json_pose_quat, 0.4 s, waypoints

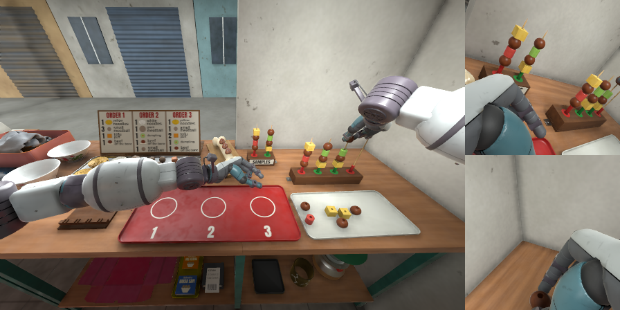R 853 -348 225, 48 18 -86, 36 -93 1, 9, tips 22 38 152, 23 79 154, 9 55 79. L 680 -5 107, -7 -89 -44, -100 6 3, 16, tips 21 -32 153, 23 -83 155, 8 -54 92. Base. Head 10 34. Camera 241 16 505, 82 14 -56, 17 -98 0
{"right": {"position": [0.853, -0.348, 0.225], "rotation": [0.045, -0.949, -0.175, -0.260], "gripper": 0.009, "thumb": [0.022, 0.038, 0.152], "index": [0.023, 0.079, 0.154], "middle": [0.009, 0.055, 0.079]}, "left": {"position": [0.680, -0.005, 0.107], "rotation": [0.392, 0.586, -0.615, 0.354], "gripper": 0.016, "thumb": [0.021, -0.032, 0.153], "index": [0.023, -0.083, 0.155], "middle": [0.008, -0.054, 0.092]}, "base": [0.000, 0.000, 0.000], "head": [0.174, 0.592]}

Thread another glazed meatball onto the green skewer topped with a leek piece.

{"right": {"position": [0.853, -0.348, 0.193], "rotation": [0.046, -0.950, -0.175, -0.256], "gripper": 0.000, "thumb": [0.023, 0.046, 0.150], "index": [0.024, 0.072, 0.152]}, "left": {"position": [0.681, -0.005, 0.107], "rotation": [0.392, 0.586, -0.615, 0.353], "thumb": [0.021, -0.033, 0.153], "index": [0.023, -0.082, 0.155]}, "base": [-0.001, 0.001, 0.000]}
